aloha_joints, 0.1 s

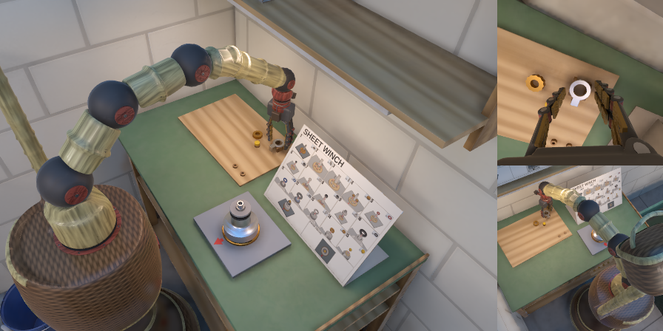R joints -14 49 27 49 0 54 163, 775 181 51, 0 0 -100, 51 -86 0, 64. Torso joints 226. Base. Camera 128 -777 1104, 33 61 -72, 88 -47 0
[-0.237, 0.855, 0.470, 0.857, 0.002, 0.950, 2.843, 0.48, 0.226, 0.000, 0.000, 0.000]

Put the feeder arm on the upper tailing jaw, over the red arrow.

[-0.237, 0.855, 0.470, 0.857, 0.002, 0.950, 2.843, 0.29, 0.226, 0.000, 0.000, 0.000]
